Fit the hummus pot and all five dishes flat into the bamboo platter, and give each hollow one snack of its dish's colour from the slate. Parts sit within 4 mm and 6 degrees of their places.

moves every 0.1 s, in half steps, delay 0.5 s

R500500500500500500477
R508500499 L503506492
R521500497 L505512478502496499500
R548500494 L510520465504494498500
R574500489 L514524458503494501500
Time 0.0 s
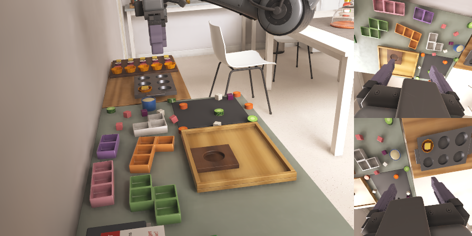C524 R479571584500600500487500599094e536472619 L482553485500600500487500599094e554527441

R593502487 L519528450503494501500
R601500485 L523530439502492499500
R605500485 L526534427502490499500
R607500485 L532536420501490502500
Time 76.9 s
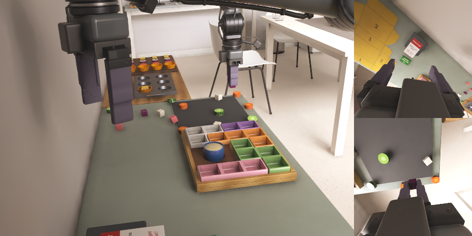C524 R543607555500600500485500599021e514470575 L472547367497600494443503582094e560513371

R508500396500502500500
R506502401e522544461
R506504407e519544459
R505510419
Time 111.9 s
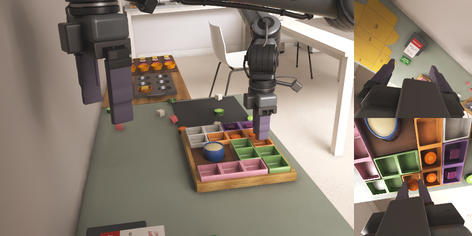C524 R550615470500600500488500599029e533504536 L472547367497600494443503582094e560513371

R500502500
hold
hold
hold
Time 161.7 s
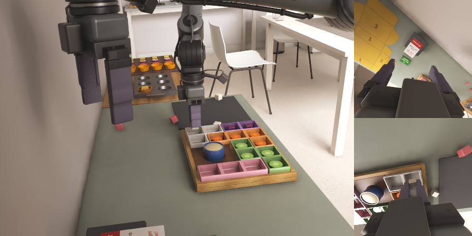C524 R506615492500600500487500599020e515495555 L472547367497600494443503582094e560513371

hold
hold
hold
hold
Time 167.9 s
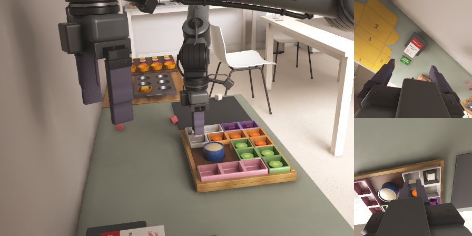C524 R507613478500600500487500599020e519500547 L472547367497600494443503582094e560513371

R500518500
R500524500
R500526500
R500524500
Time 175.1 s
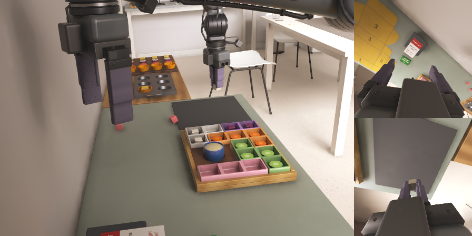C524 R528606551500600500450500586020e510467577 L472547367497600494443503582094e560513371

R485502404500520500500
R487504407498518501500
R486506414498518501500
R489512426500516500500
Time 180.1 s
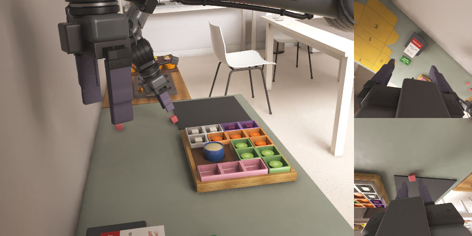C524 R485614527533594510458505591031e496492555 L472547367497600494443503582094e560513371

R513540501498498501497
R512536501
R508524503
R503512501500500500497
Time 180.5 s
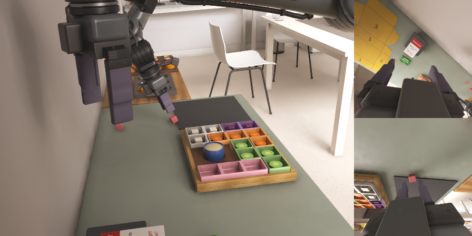C524 R485617527533594510458505591031e497493555 L472547367497600494443503582094e560513371

hold
R500500500500500500497
hold
R500500500500500500497
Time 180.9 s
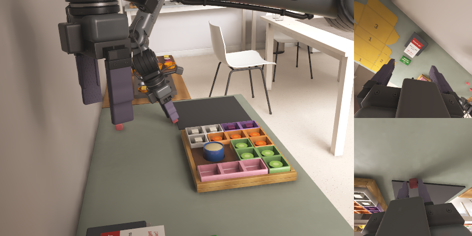C524 R488624527533594509458506590028e497496551 L472547367497600494443503582094e560513371

hold
R500498500
R497488499
R492474497
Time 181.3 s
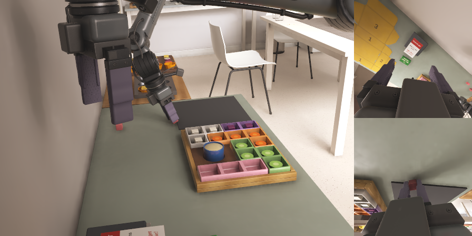C524 R488624527533594509458506590021e497497550 L472547367497600494443503582094e560513371

R486456493
R485442487499502503500
R495440469499504503500
R510446449499504503500
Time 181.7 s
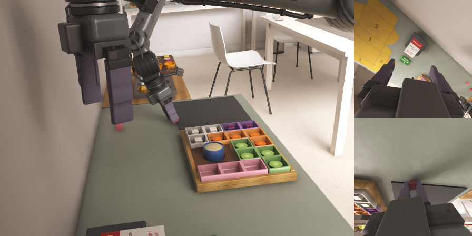C524 R488624527533594509458506590020e497497550 L472547367497600494443503582094e560513371

R529462432498506505500
R544480423498508510500
R554492416498510510500e530512493
R557498413497510508500
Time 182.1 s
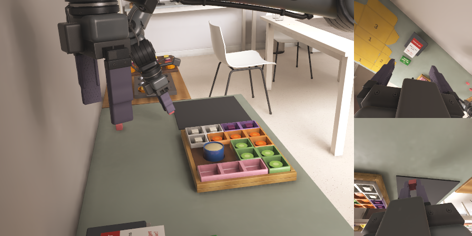C524 R485613525532594508458506591020e497493556 L472547367497600494443503582094e560513371

R554500414498508510500
R558502415498508510500
R558502415498510510500
R557500417498510510500
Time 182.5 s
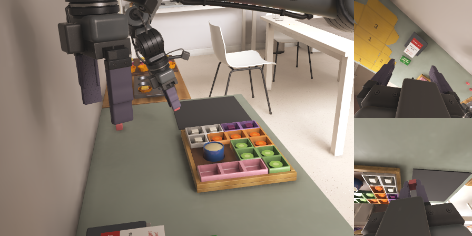C524 R494606507526596505464505593020e504492557 L472547367497600494443503582094e560513371

R557500417498508510500
R556500415500510509500e510524465
R555500414500510509500
R554500416499510512500
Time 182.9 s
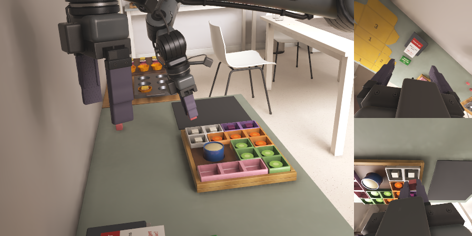C524 R507606488520598502470504595020e512497552 L472547367497600494443503582094e560513371

R557500417499510512500
R557500417500508509500
R552502420500508509500
R548504426500508509500e494526424
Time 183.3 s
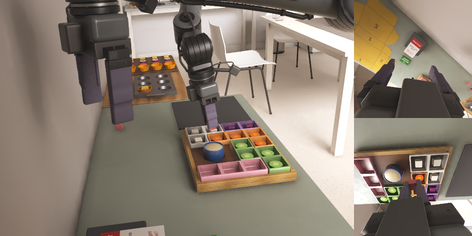C524 R520606469513599501477502597020e515503544 L472547367497600494443503582094e560513371

R542510437501508508500e498522427
R532518450501506506500
R520526471
R508530490500502500500
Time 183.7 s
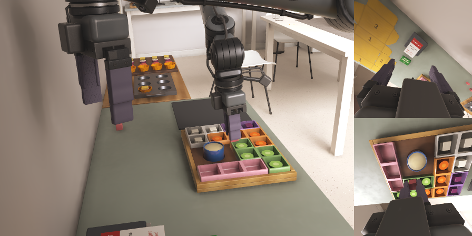C524 R532607451505600500483501599020e515509530 L472547367497600494443503582094e560513371

R502524499
R500512500
hold
R500500500
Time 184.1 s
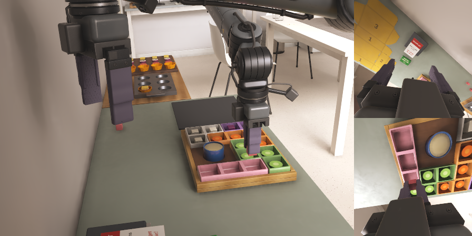C524 R539611440500600500487500599020e516513516 L472547367497600494443503582094e560513371

hold
hold
R502508499
R503516501
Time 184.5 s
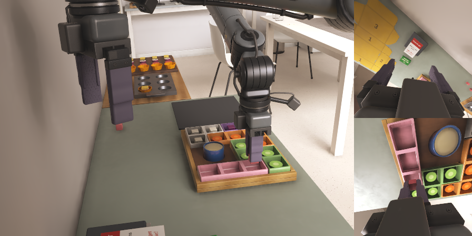C524 R540614440500600500488500599020e517513514 L472547367497600494443503582094e560513371

R503522501
R500526500
R500524500
R500520500500500500504
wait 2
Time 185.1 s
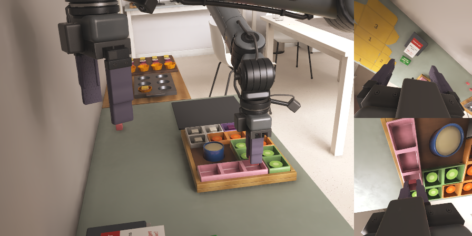C524 R540616440501600500488500599020e518513513 L472547367497600494443503582094e560513371

hold
hold
hold
hold
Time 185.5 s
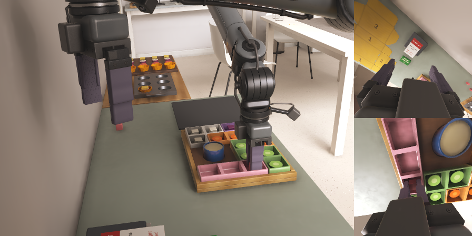C524 R540621440501600501488500599020e519514511 L472547367497600494443503582094e560513371

hold
R500488500
R498472501
R490454507
R479442516500500500507
R458448534e468488560
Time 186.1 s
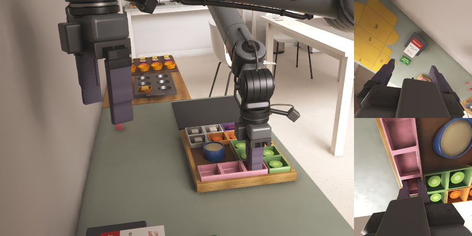C524 R540621440501600500488500599024e519514510 L472547367497600494443503582094e560513371

R442464550500502500500
R426480560
R422492566
R419498567
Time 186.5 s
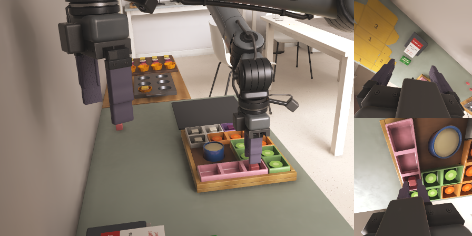C524 R538612442501600500488500599024e517513518 L472547367497600494443503582094e560513371

R419500567500502500500e491472557
R419502567
R419502567
R419500567500502500500
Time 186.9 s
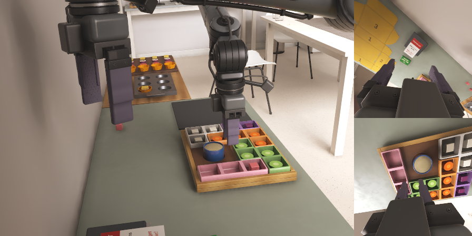C524 R525606452501600500489500599031e513510529 L472547367497600494443503582094e560513371

R419500567e488476536
R419500567501502502500e480478533
R417500568e480480529
R419500569500502500500e478480523
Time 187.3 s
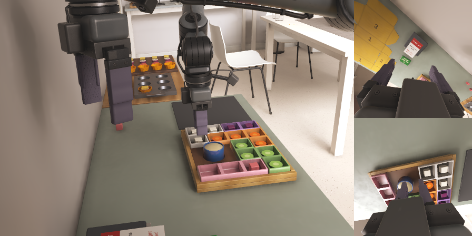C524 R504606469501600500490500599031e511502545 L472547367497600494443503582094e560513371

R419500567
R418500566
R419502567500502500500
R419500569
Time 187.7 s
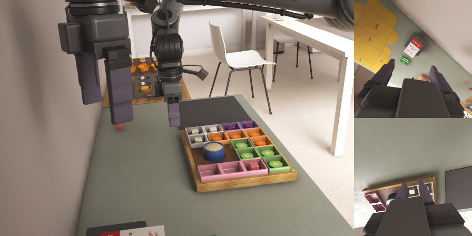C524 R488606482500600500491500600031e509498550 L472547367497600494443503582094e560513371

R419500567
R421502564
R427504562500502500500
R437510555
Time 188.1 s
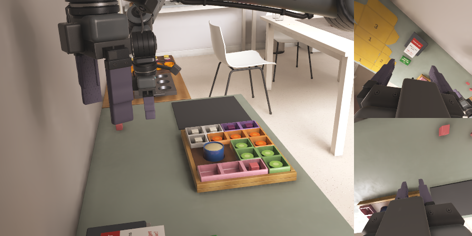C524 R468606499500600500492500600031e502493556 L472547367497600494443503582094e560513371

R444516547
R465526529
R483532512
R499524503
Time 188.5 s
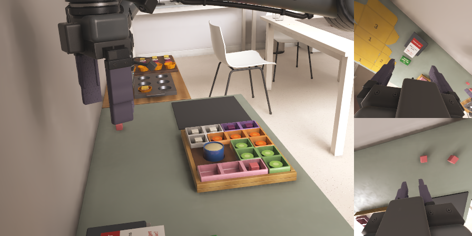C524 R450607514501600500493500600031e495491556 L472547367497600494443503582094e560513371

R500510500
hold
R500502500
hold
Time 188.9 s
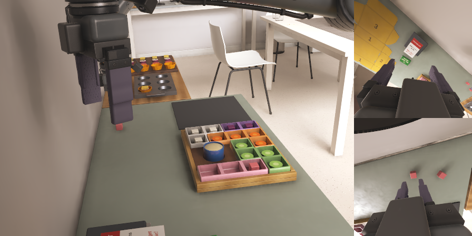C524 R442611521501600500494500600031e491492554 L472547367497600494443503582094e560513371

hold
R500510500
R500524500
R499538498
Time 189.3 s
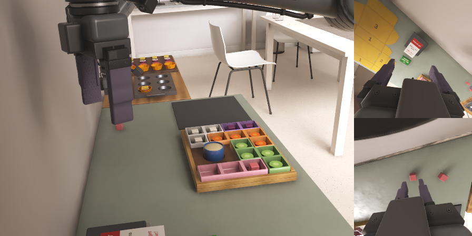C524 R442613521500600500494500600031e490493552 L472547367497600494443503582094e560513371

R500544500501502502497
R500540500
R500528500
R500514500500500500496
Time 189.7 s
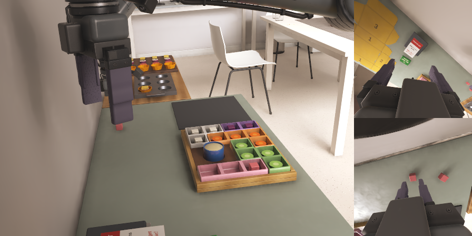C524 R442616521500600500494500600031e490495550 L472547367497600494443503582094e560513371

hold
R500500500500500500497
hold
R500500500500500500497
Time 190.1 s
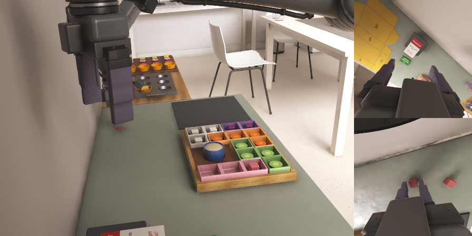C524 R442625521500600500494500600028e488499544 L472547367497600494443503582094e560513371

hold
R500500500500500500497
R500492500
R500480500
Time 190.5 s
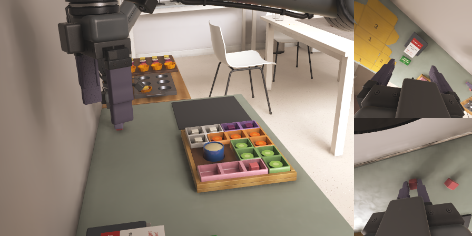C524 R442625521500600500494500600024e488499543 L472547367497600494443503582094e560513371

R502462499500500500496e504480533
R505444496500500500509
R514436483
R530442464
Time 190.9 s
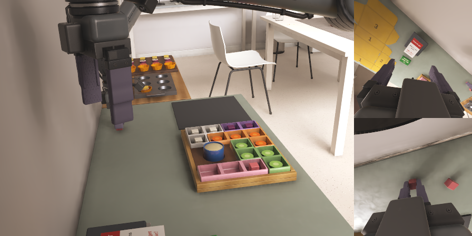C524 R442625521500600500494500600020e488499543 L472547367497600494443503582094e560513371

R547456444499498498500
R558472430
R564488423500498500500
R567496419
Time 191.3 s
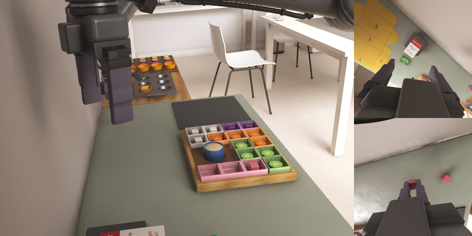C524 R443613519499600500495500600019e491493552 L472547367497600494443503582094e560513371

R569500419500498500500
R568500417e520522476
R568502417500498500500
R566500418
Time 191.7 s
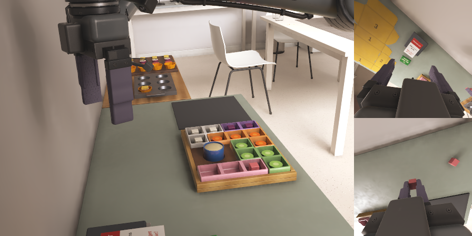C524 R453606507500600500494500600020e495492555 L472547367497600494443503582094e560513371

R569500419500498500500
R569500419
R566500418498498501500
R568500417e503524459
